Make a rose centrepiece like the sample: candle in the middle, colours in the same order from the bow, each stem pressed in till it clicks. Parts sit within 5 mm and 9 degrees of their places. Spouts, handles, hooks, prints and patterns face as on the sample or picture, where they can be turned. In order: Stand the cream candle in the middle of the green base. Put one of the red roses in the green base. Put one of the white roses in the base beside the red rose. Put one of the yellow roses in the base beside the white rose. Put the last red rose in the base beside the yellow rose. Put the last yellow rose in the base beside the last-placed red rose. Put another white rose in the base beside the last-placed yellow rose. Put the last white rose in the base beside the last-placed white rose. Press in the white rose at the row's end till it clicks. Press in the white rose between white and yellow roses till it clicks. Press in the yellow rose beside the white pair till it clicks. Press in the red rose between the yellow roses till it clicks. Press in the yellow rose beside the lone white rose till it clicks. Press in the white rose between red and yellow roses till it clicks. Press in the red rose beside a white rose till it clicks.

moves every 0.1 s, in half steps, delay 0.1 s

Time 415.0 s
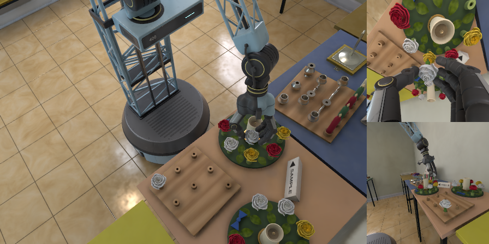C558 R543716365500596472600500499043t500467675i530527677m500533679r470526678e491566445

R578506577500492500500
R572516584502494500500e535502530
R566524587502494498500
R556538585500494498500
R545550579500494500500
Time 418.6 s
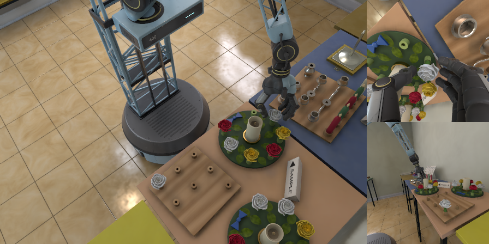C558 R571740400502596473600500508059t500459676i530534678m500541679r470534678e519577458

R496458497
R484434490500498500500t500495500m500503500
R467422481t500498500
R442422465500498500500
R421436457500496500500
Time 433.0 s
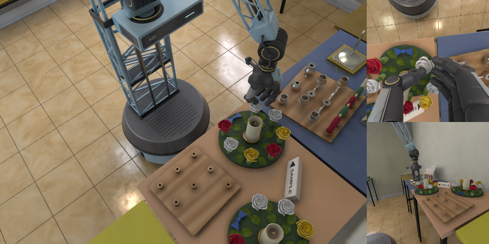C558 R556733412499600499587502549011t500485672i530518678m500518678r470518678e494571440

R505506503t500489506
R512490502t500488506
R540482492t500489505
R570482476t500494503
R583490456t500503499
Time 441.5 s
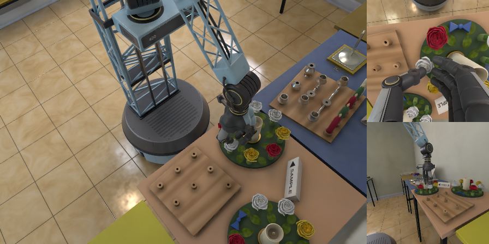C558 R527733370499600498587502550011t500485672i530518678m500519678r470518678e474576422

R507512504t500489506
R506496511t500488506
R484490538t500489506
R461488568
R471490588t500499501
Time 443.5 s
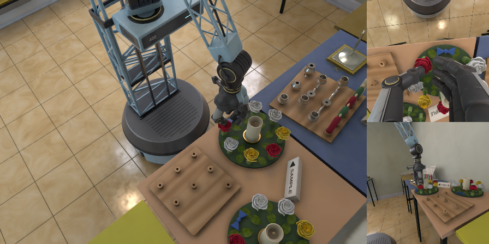C558 R524733391499600498587502550017t500481675i530521678m500521678r470521678e475568433

R495402503t500486499i500511500m500511500r500511500
R489392504t500497498
R485400505t500503498
R480414506t500504499
R478430508t500503499
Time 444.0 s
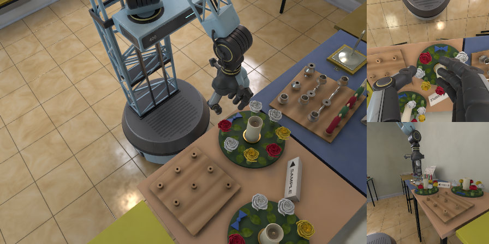C558 R522709392500600499587500550050t500461677i530534678m500534678r470534678e464557445

R483452505
R489472502
R496488501
hold
R500500500
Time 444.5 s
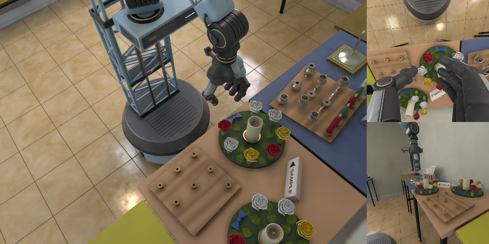C558 R519700393500600500587500550048t500463676i530535678m500534678r470535678e459552454

hold
hold
hold
hold
hold
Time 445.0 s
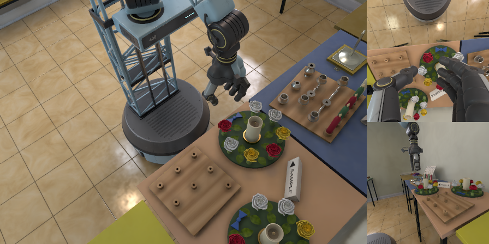C558 R519699393500600500587500550048t500463676i530535678m500534678r470535678e459552454

hold
hold
hold
hold
hold
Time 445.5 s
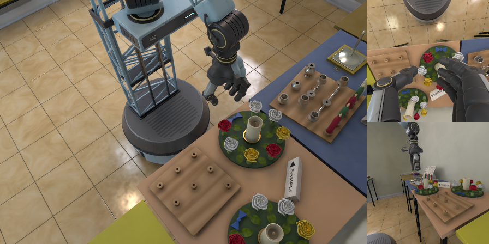C558 R519699393500600500587500550048t500463676i530535678m500534678r470535678e459552454

done
